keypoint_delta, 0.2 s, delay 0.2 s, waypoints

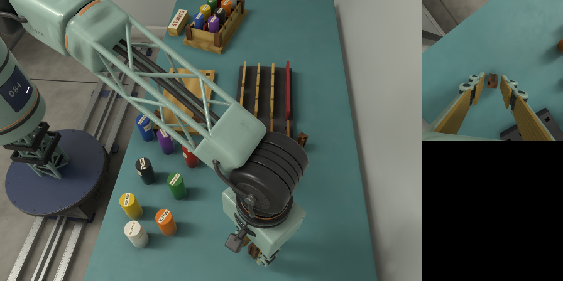R 60 729 218, 0 100 0, -65 0 76, 41. Camera 775, -4 82 58, 100 5 0

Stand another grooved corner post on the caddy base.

R500501500481499524521499476
